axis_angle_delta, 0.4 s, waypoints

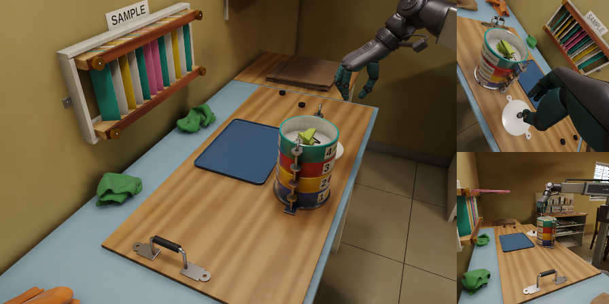R 445 -538 225, 0 0 -100, 100 8 0, 26, tips 15 27 122, 21 68 123, 4 68 123, -12 68 119, -27 71 108. Base. Camera 699 310 640, 7 -81 -58, -100 -7 -2

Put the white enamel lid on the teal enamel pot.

position: 0.0 -0.1 -0.1; rotation: 1.00 0.05 0.07 0.1; gripper: 2.6; thumb: 0.0 0.0 0.0; index: 0.0 0.0 0.0; ring: 0.0 -0.1 0.0; little: 0.0 0.0 0.0
base: 4.7 -5.8 0.0
